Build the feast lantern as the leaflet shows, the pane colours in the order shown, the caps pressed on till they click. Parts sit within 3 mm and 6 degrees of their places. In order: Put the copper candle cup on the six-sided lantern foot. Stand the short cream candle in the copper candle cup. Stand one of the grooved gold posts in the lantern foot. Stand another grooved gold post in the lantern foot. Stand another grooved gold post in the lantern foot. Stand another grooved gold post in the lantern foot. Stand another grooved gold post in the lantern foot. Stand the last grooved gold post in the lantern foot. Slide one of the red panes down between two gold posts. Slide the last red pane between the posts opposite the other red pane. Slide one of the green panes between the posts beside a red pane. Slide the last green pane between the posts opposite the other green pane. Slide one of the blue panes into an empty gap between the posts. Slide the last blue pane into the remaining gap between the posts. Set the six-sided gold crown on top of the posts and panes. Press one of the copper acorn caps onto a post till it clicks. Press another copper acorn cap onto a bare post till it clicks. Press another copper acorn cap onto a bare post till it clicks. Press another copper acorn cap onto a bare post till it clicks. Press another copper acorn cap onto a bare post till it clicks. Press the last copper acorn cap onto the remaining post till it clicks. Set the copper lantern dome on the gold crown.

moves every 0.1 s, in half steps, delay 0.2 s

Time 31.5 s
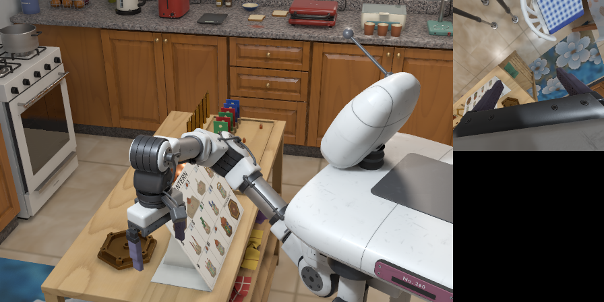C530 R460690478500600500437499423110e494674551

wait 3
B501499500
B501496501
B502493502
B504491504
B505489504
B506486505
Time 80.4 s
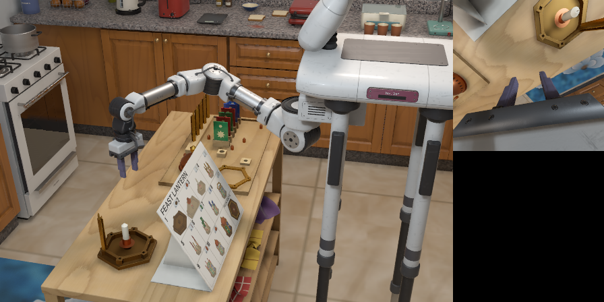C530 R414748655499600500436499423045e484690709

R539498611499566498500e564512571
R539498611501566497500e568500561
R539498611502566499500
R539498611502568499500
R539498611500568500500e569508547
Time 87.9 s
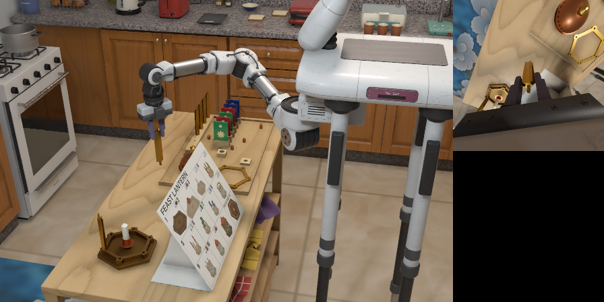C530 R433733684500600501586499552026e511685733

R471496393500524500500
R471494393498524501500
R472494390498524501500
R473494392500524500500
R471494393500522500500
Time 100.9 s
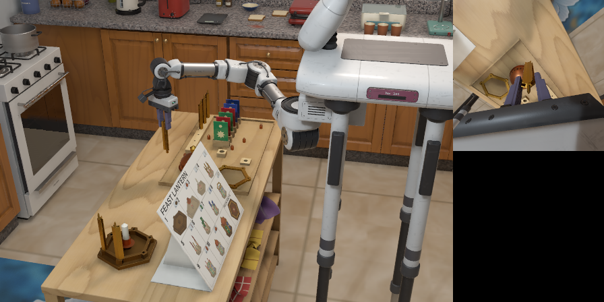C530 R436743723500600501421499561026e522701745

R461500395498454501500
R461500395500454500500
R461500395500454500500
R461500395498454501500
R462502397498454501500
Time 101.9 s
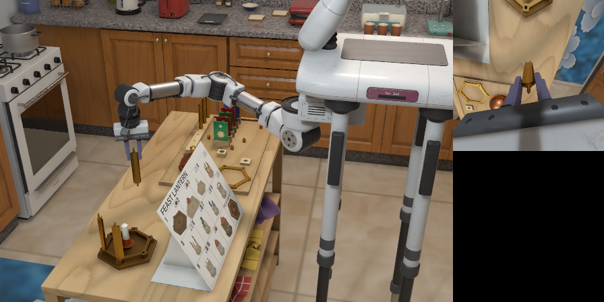C530 R415744666500600500402500478026e487701718

R461504395500454500500
R463508399501454502500
R464512402499458503500
R469516418498464501500
R476518436500472500500
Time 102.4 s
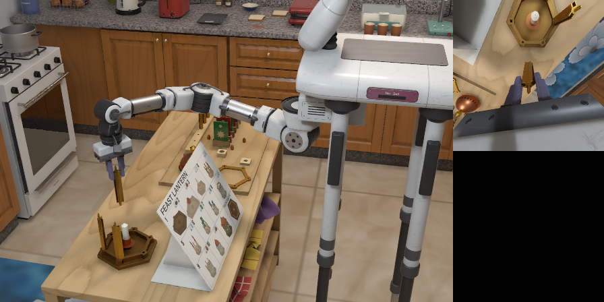C530 R404745638500600500421500439026e473702695

R485520459501482502500
R492520475499490503500
R496514491498494501500
hold
hold
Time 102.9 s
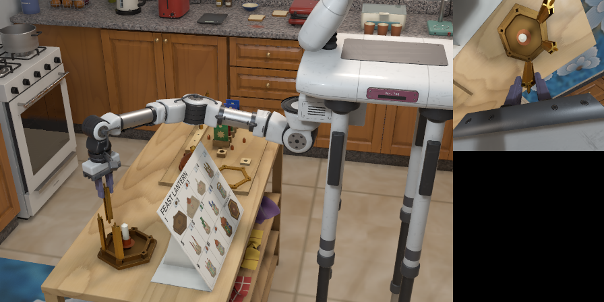C530 R399750622499600500437500423026e468705680

hold
hold
R500500500e503472497
Re507454495
R500498500e510446492
R502500499e510452492
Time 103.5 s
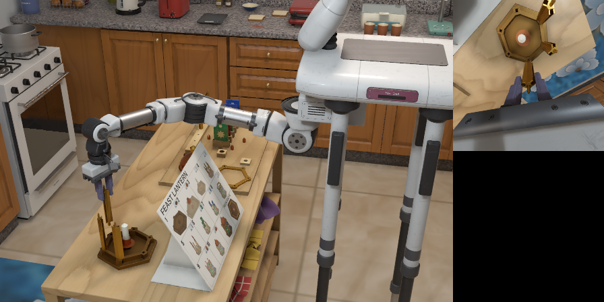C530 R398751622499600500438499422026e468703679

Re510452487
R501502502e510454483
R501500502502502499500e510464483
Re504482490
hold
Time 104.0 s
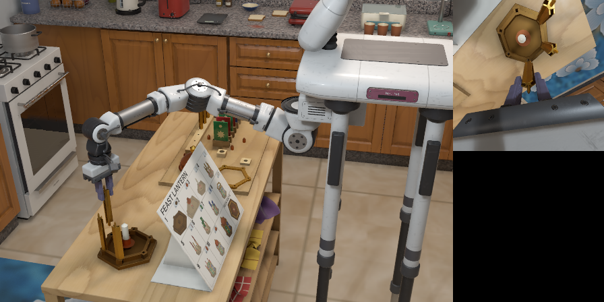C530 R398751622499600500438499422026e471690677

hold
hold
R500514500
R500528500498498501500
R500536500
R501532497
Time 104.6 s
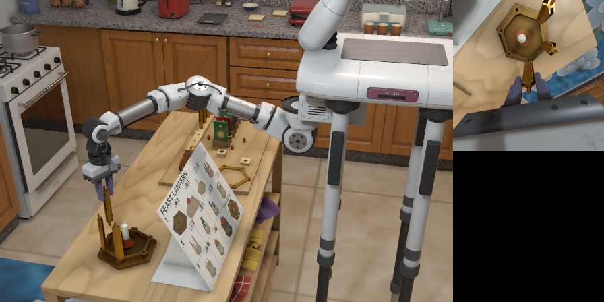C530 R398751622499600500437500422026e472688676

R502520499
hold
hold
hold
hold
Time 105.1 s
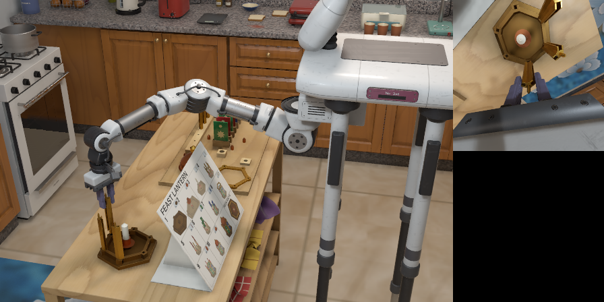C530 R399758622499600500438499422026e471691677

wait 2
R500504500
R500510500499502498500
R501512502
R500512500
R500516500
R500518500
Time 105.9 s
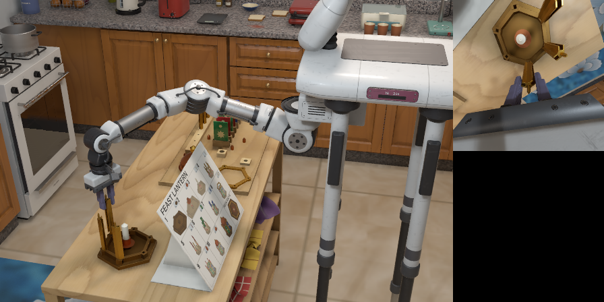C530 R399760622500600499437499422026e471692677

R500518500
R500514500
hold
hold
R500502500500500500516
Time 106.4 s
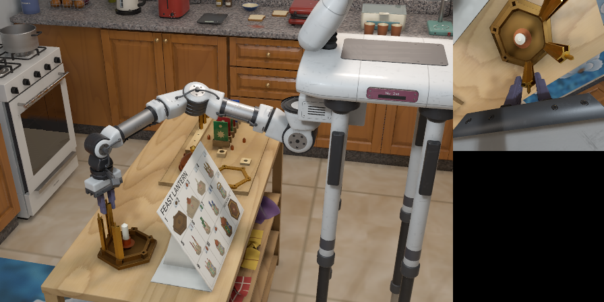C530 R398764622500600499437499422026e470694677

hold
hold
hold
hold
hold
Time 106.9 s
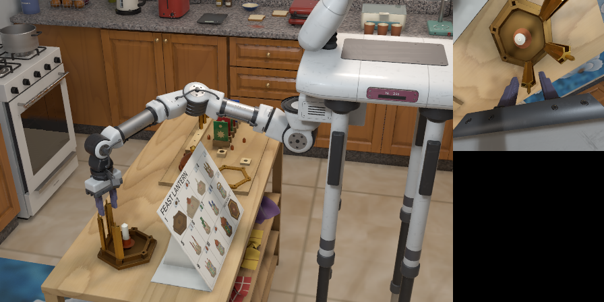C530 R398764622500600499437499422042e470694677

R500490500
R500478500
R500458500
R500444500
R500438500
R500440500
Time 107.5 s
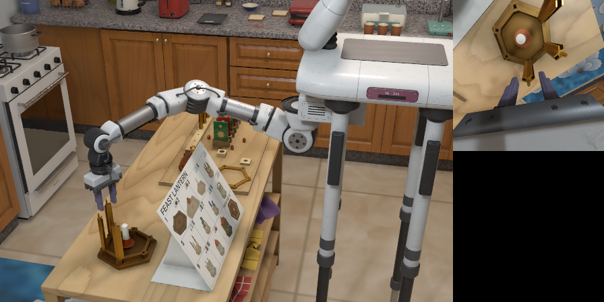C530 R398758622500600499437499422042e471692677

R500452500
R500468500
R500486500
hold
hold
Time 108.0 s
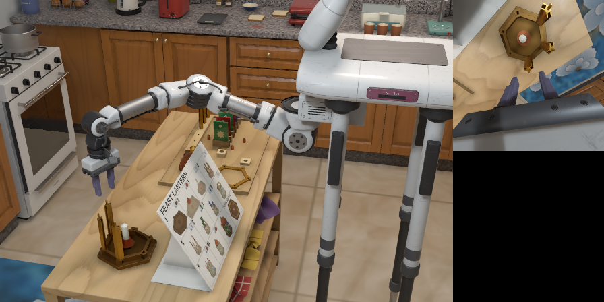C530 R399745622500600499437499422042e472687676

hold
B500496500
B501488500
B501480500
R500498504 B501472500
B502467500
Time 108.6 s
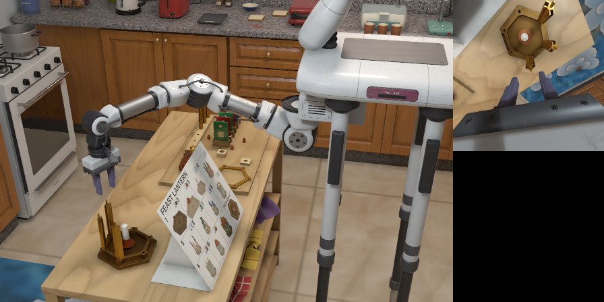C530 R399745625500600500437499422042e473687677

B502464500
B502463499
B502463499
B502466500
B501470500
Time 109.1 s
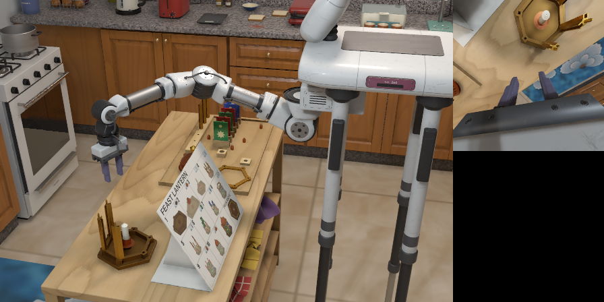C530 R403745644500600499437499422042e476687695

B501477500
B501485500
B501493500
hold
hold
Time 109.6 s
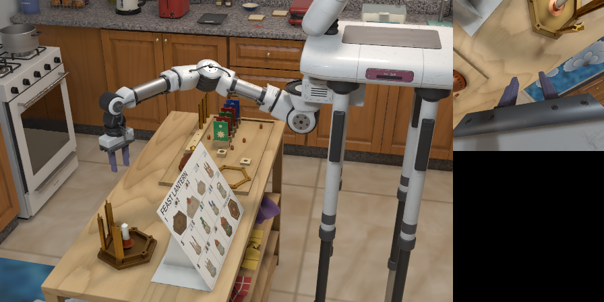C530 R405745657500600499437499422042e479687709

hold
hold
R504500509500504500503
R508500520500510500500e504502526
R515500537500518500500e507508549
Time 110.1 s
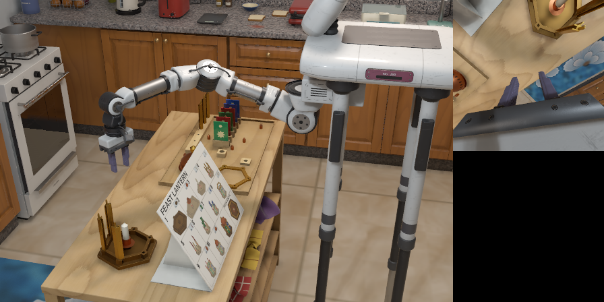C530 R405745656500600499437499423042e479687709

R521500552500526500500e510514565
R526500569500534500500e517512579
R532500584500540500500e528508588
R537500595499546498500e539498590
R539500601499550498500e544504592
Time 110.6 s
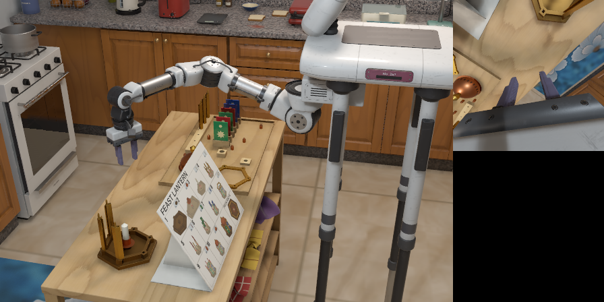C530 R411745670499600499421499439045e482688724

R540498603502550499500e549504588
R542500602502550499500e555500581
R542502602499550498500e555510577
R540500603499552498500e558512573
R540502603499552498500
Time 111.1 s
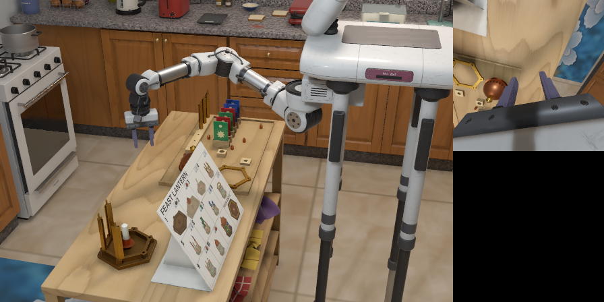C530 R421745697499600500402499481045e494689748

R540502603501550497500
R540500603502550499500
R539500601502550499500
R539502601500550500500e565514547
R540502603499550498500e564522545
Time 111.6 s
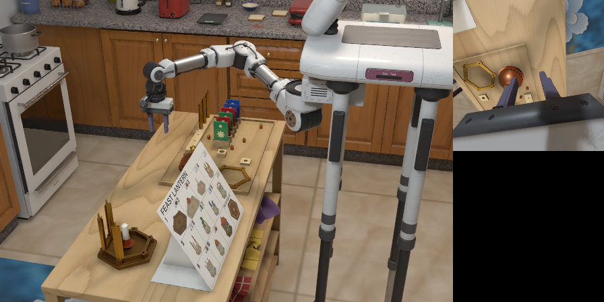C530 R432746725499600500404499529045e512689765

R540502603499550498500e563510537
R540500603502550499500
R540500603502550499500
R540502603500550500500
R540502603500550500500
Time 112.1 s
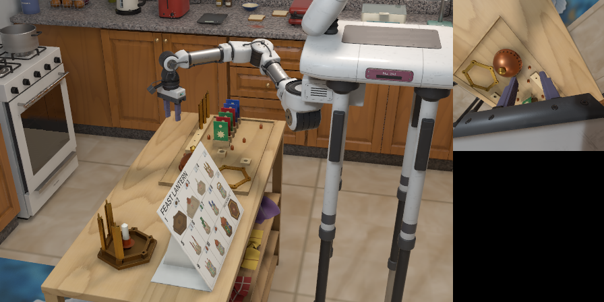C530 R443746753499600500428500569045e529690776

R540500603501550497500
R539500601501550497500
R539502601500550500500
R540504603500550500500
R538506603502550499500
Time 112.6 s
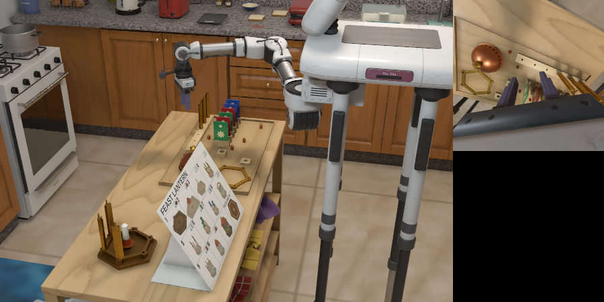C530 R454746781500600500468500595045e544690780

R536508598502548499500
R534512588500544500500
R529516575500538500500
R522518558502530499500
R513520538502518499500
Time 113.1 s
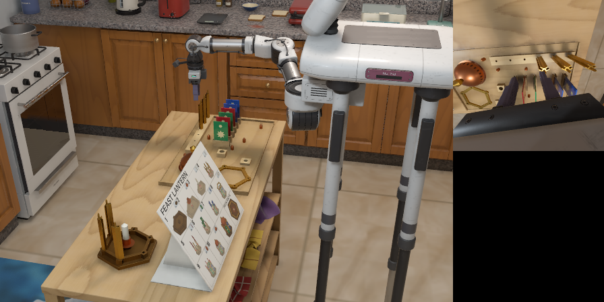C530 R464748806500600499511501599045e551691782

R509522522500510500500
R505514511
hold
hold
R499500498
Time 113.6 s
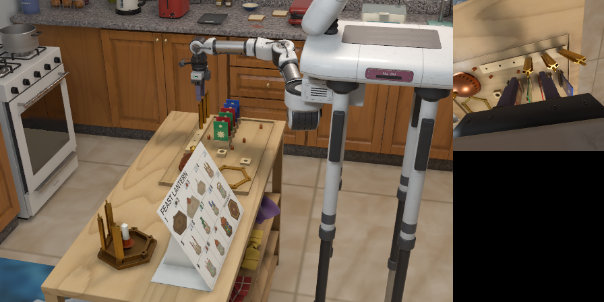C530 R467753814500600499524501597045e552694783

hold
hold
hold
R499512498503502501500
R497526499
R497542499
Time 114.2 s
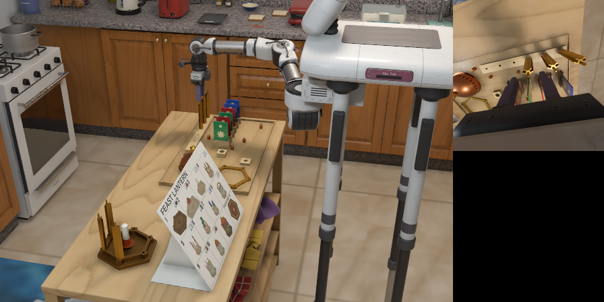C530 R467753814500600500524500597045e552694783

R497552499
R500548500502500499500
R500534500
R502518499
R500506500
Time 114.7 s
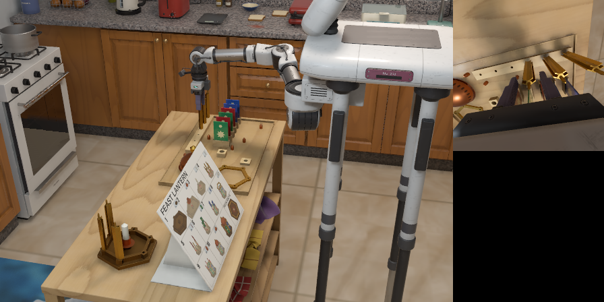C530 R467764814500600501525499597045e553699784

hold
R500500500500500500460
R500500500500500500460
R500500500500500500460
hold
R500500500500500500460
hold
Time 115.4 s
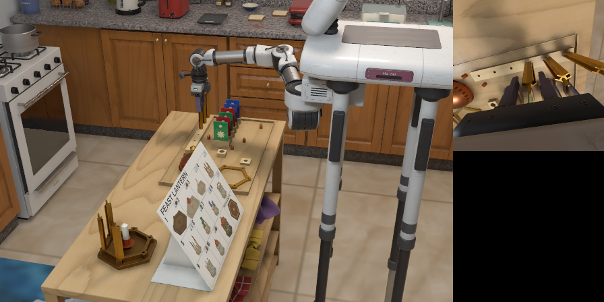C530 R467766814500600502525499597034e553700784

hold
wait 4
R500484500
R500462500
R500432500
R500410496
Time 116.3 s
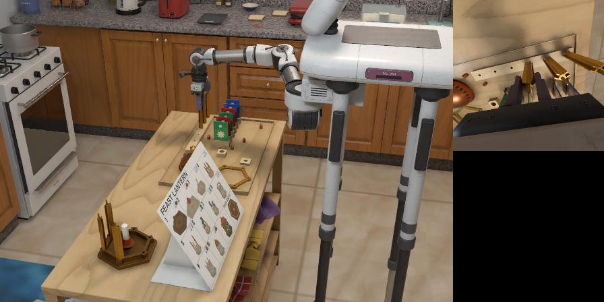C530 R467764814500600502525499597026e553699784

R496394480
R493392457500502500500
R487410427500504500500e499466487
R482434404500506500500e499480492
R479464390499506498500e494484492
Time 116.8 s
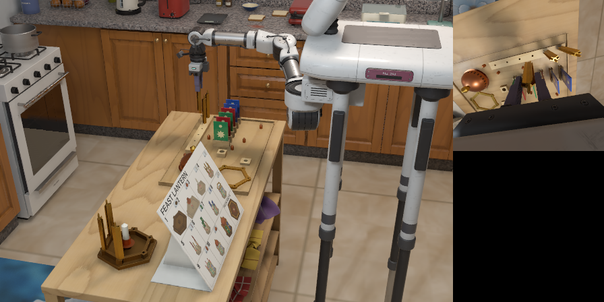C530 R466738807499600502526498597026e553687780

R479484381497506499500e489504500
R478500377498508501500e484510502
R478510379498508501500e477500497
R478514377500506500500e468492491
R478514377500506500500e458514498
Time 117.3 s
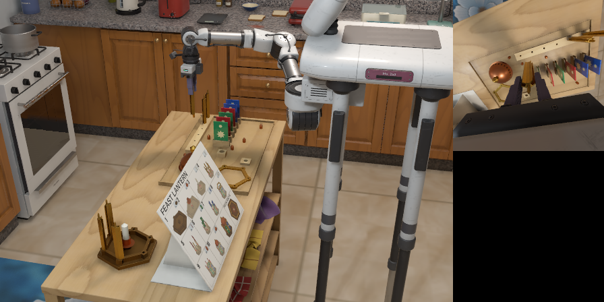C530 R460732776499600502532499595026e551685779

R478512377498508501500e449518497
R478514379497508499500e446506490
R478514379500506500500
R478512377500506500500e433506480
R478512379498506501500e424522479
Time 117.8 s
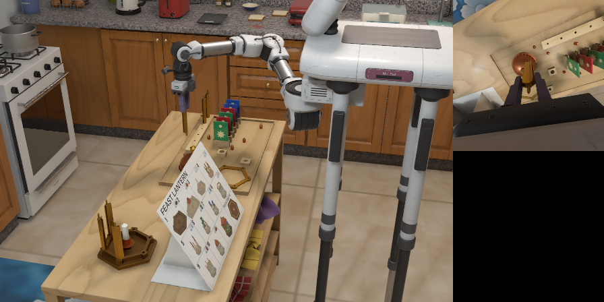C530 R454736743500600501538499592026e539686777

R478514379498506501500e423514471
R478514379500508500500
R478514379500508500500
R478512379498506501500e420504447
R477512380498506501500e414526444
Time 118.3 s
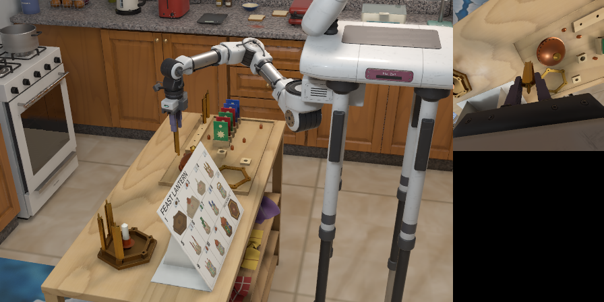C530 R448739710499600501544499590026e519687769

R477512380498508501500e418522437
R478514379500508500500e424508425
R478514379500506500500
R477514380499506503500
R477512380499506503500
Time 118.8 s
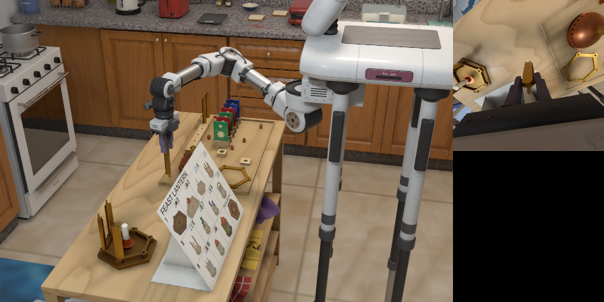C530 R442743677500600501550499587026e497690752

R478512377498506501500
R478514377500508500500
R477514380501508502500
R477514380499506503500
R477514380498506501500
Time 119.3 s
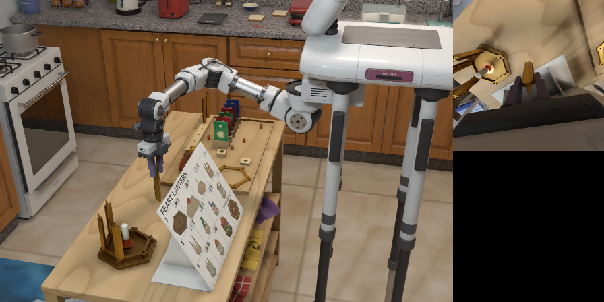C530 R435747644500600501556500583026e482691726

R476518378498506501500
R477522380498508501500
R479526390499506503500
R481530406499506503500
R485532437
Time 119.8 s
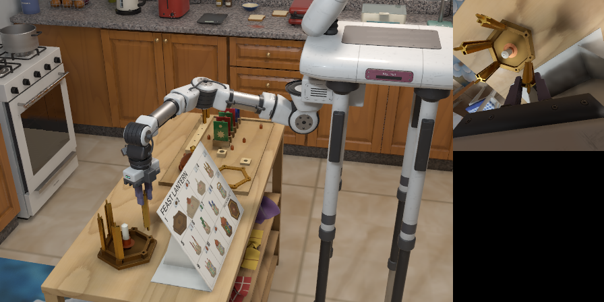C530 R429752612500600500561500579026e475696694

R491530467
R495518489
R497506499500500500500
R500500500
hold
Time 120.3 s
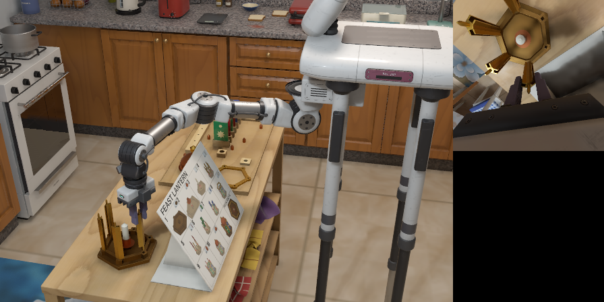C530 R427758600498600500562501578026e476702677

hold
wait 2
R501504497
R502510495500502500500
R501514497
R500514500
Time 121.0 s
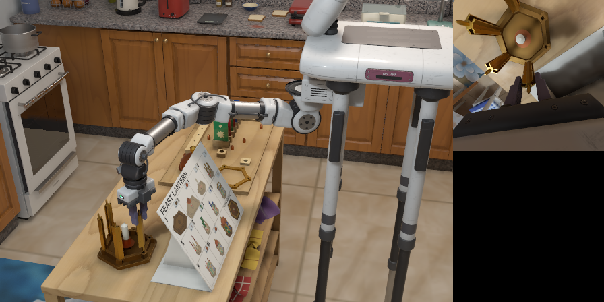C530 R427759599499600500563501578026e476702676

R500514500
R500516500
R500516500
R500514500
R500508500
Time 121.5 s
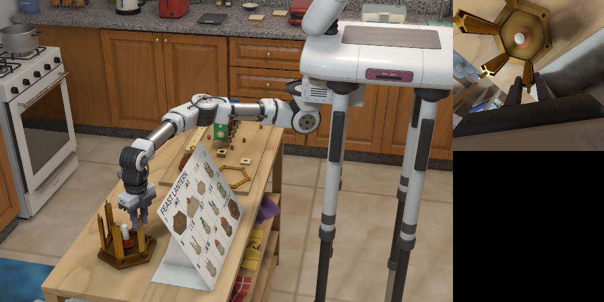C530 R427763599499600500563501578026e475704676

hold
R500502500
hold
R500502500500500500516
hold
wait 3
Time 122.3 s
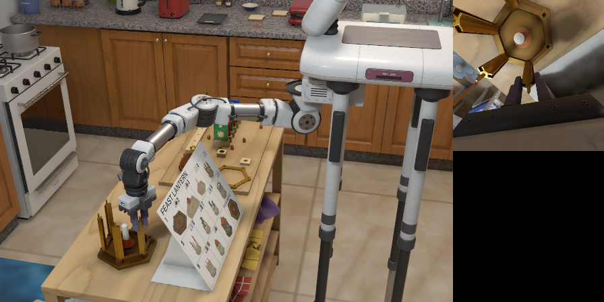C530 R427764599498600500563501578029e475704676

hold
R500500500
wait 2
R500484500
R500466500
R500448500
R502442504
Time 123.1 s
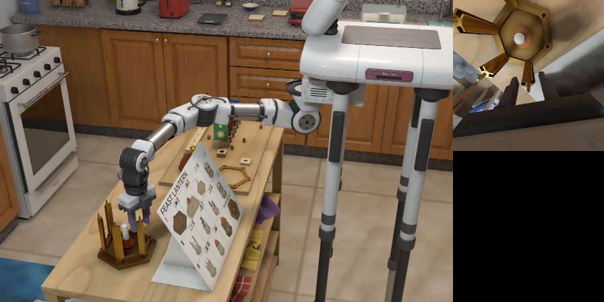C530 R427762599498600500563501578042e475704676

R505450522
R508468546500498500503
R512480577499496498500
R518486603499494498500
R522490616500494500500e502484627
